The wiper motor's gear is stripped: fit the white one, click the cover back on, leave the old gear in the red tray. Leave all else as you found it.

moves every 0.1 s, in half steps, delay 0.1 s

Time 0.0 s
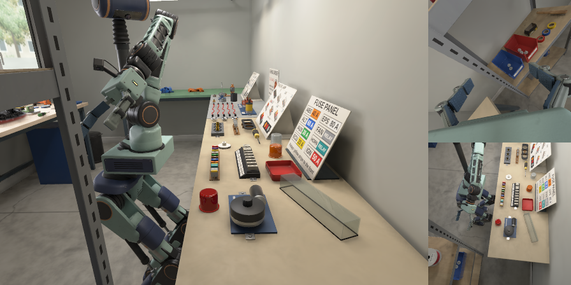C519 R430540388469556423421530554138e454469523

hold
R500502500
R504508500504498502500
R511520501507496504500
R519532503511492505500e475488483
R524544505514490507500e462484474
R532552507518486509500e455482464
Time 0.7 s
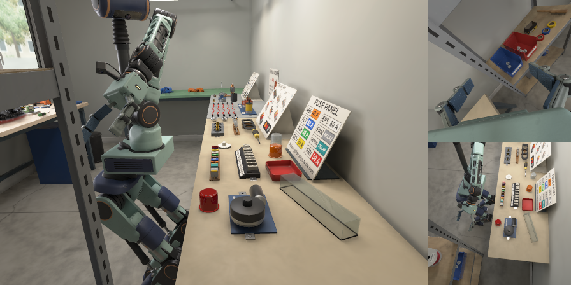C519 R433545388470560425418525552138e449467520

R541558507521482513500e451482455
R547562508521478515500e447482444
R556564508519474516500e446486435
R566562506515470519500e446490426
R575558506513466518500e452496418
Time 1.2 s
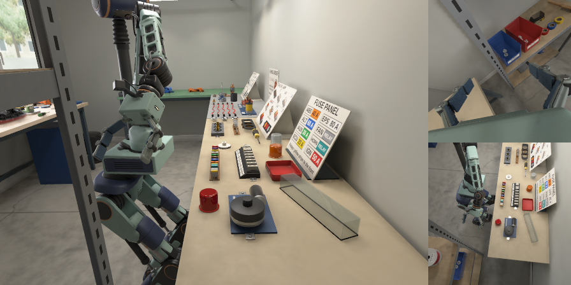C519 R445561390475568431407504537138e435463504

R585554505510464516500
R597548507504462513500
R606542507499460511500e472516405
R615534511495460506500e480522407
R622530516493460501500e488526409
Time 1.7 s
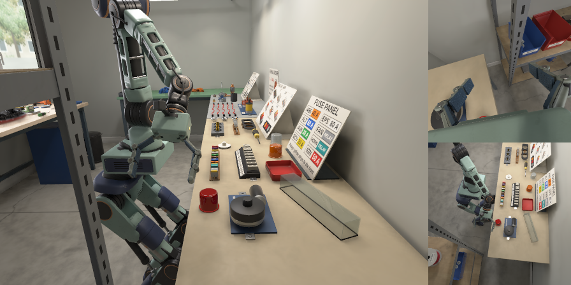C519 R471574392490569428401489503138e427466478

R623522522491460496500e495528417
R619516526491464491500e500532424
R616510532492466489500e506534429
R605506535493470487500e508532439
R588502533493476487500e510530449
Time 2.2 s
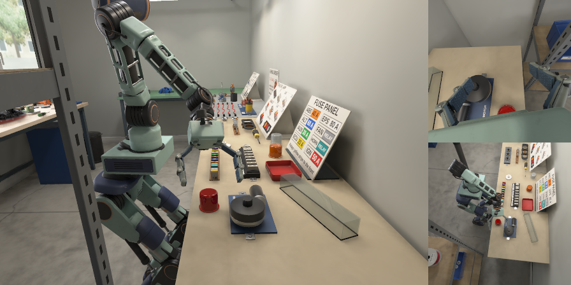C519 R503579399518563424404493471138e428475457

R571498531495480488500e509526460
R554498525496484489500e506520470
R534498517497490492500e504512479
R514500507e500506491
R504500502500498500500
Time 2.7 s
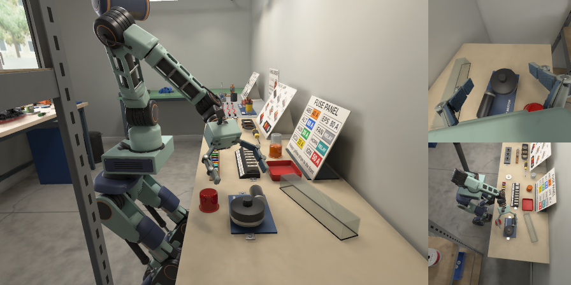C519 R518578406534557425409500458138e430479450

hold
hold
hold
R501512489500500500460
R504528479500500500460
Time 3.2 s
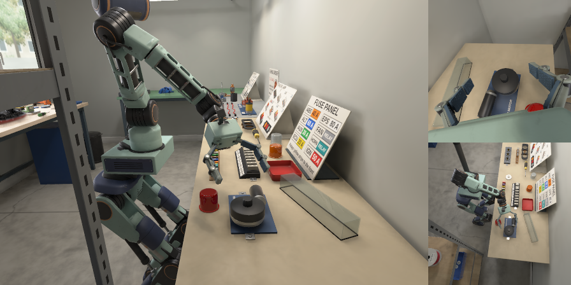C519 R519579405534557426409500458138e430480449

R505544476500500500460
R505552482500500500460
R502546492500500500460e514538458
R501532498500500500460
R500516500500500500460
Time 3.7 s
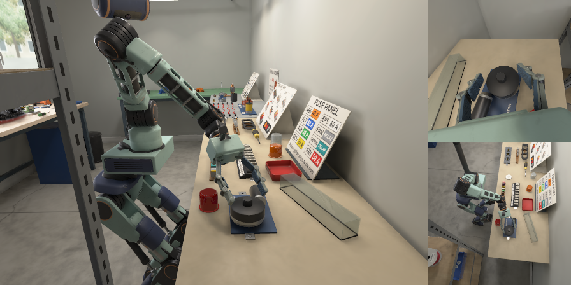C519 R520591401534557426409500458077e434489439

R500504500500500500469
hold
R499500502500500500460
R500500500500500500460
R500500500500500500460
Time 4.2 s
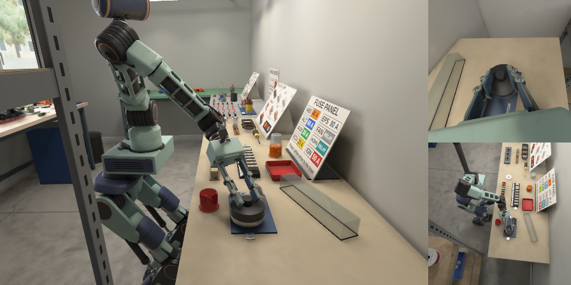C519 R520591402534557426409500458029e434490439

hold
hold
hold
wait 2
R500490500
R500480500
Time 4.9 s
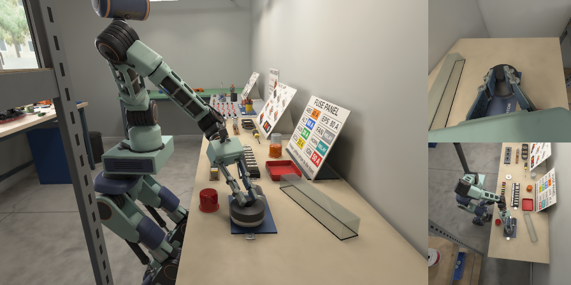C519 R520591401534558426409500458024e434489439

R500466500
R499464502
R500468500e484480523
R500470500e486484520
R500482500e492488512
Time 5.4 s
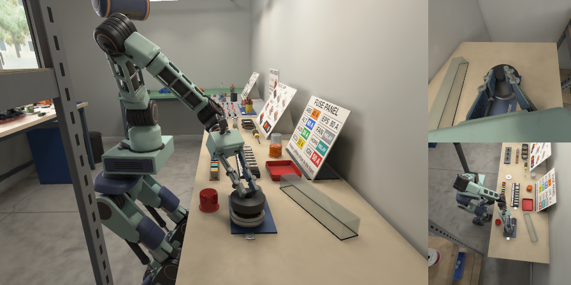C519 R519583401534558426409500458024e431483445

Re498494504
hold
hold
R488500485500502500500
R473500469500506500500
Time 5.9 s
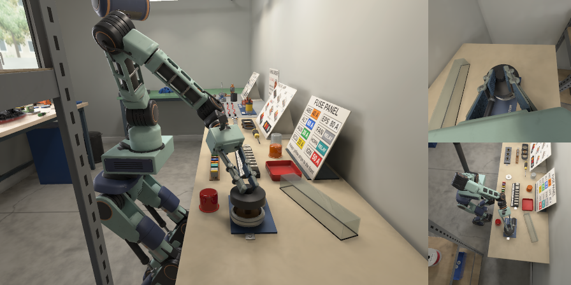C519 R519582401534557426409500458024e430483446

R453500447501512498500
R437500430500516500500e467502499
R429504419500518500500e462506495
R426510416500518500500e468512488
R432530426498516499500e476526472
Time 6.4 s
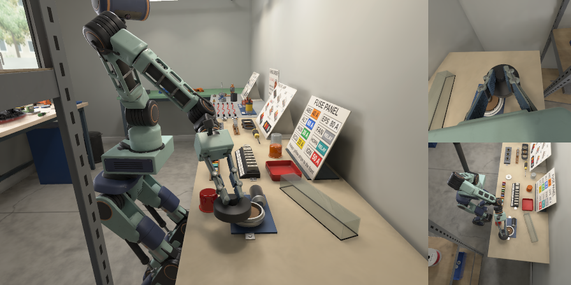C519 R504582384525558422405500470024e421484445

R444550438498514499500e484542456
R466562461500510500500e494550450
R484560483e503548454
R496546496499502502500e508538466
R500532500
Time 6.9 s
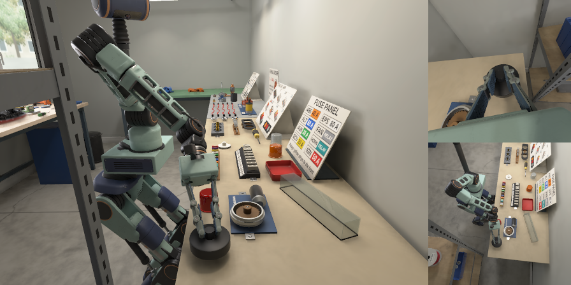C519 R494596372518557420402500479024e420495434

R501518503
hold
hold
hold
R500502500501500498515
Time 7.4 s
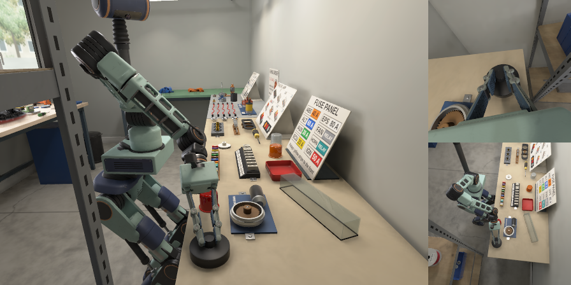C519 R494599373517557420402500479024e420497432

hold
hold
hold
R500490500
R500474500
